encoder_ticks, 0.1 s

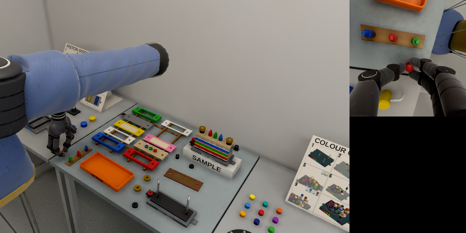R joints 80 0 -114 106 -69 -13 8, 476 173 37, -6 0 -100, -99 -11 6, 6, tips 0 -15 176, 15 13 178, -15 13 178. Torso joints 903. Base. Camera -131 -750 948, 72 41 -56, 54 -84 7
2957,2053,753,3256,1265,1900,2144,6,0,-15,176,15,13,178,-15,13,178,903,0,0,2048

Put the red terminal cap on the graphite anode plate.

2969,2055,764,3269,1255,1911,2155,0,0,-11,175,15,10,177,-15,10,177,903,0,0,2048
